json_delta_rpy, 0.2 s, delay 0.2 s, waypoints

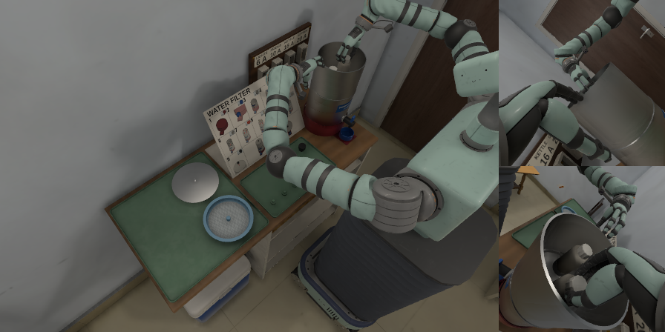R 523 -259 1118, 0 0 -100, 14 99 0, 26, tips 14 19 105, 18 56 105, 3 60 105. L 533 -85 1128, 2 -58 -81, -4 81 -59, 81, tips 13 10 103, 18 -83 106, 3 -89 105. Base. Camera 31 680 1870, 41 -37 -83, -67 -75 0

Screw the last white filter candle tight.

{"right": {"position": {"x": 0.9, "y": 0.0, "z": -0.7}, "rotation": {"roll": -0.2, "pitch": 0.1, "yaw": -38.8}, "grip": 0.11, "thumb": {"thumb_x": 0.0, "thumb_y": 14.9, "thumb_z": -4.1}, "index": {"index_x": -0.3, "index_y": -7.5, "index_z": -2.1}, "middle": {"middle_x": 0.0, "middle_y": -5.1, "middle_z": -1.2}}, "left": {"position": {"x": 0.2, "y": -0.7, "z": -2.9}, "rotation": {"roll": 0.8, "pitch": 0.0, "yaw": 0.0}, "grip": 0.86, "thumb": {"thumb_x": 0.0, "thumb_y": 1.0, "thumb_z": 0.0}, "index": {"index_x": 0.1, "index_y": 8.6, "index_z": 1.2}, "middle": {"middle_x": -0.6, "middle_y": -0.4, "middle_z": 0.2}}, "base": {"forward": 0.1, "left": 0.1, "turn_left": 0.0}}
